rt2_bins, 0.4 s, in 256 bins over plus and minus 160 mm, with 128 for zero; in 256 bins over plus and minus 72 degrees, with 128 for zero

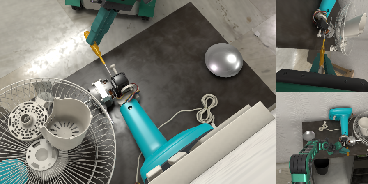R 967 157 86, 63 -39 -67, 49 -46 74, 17. Camera 1404 372 901, -34 -6 -94, -17 98 0

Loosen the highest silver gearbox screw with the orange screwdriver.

0 130 127 130 171 163 128 255
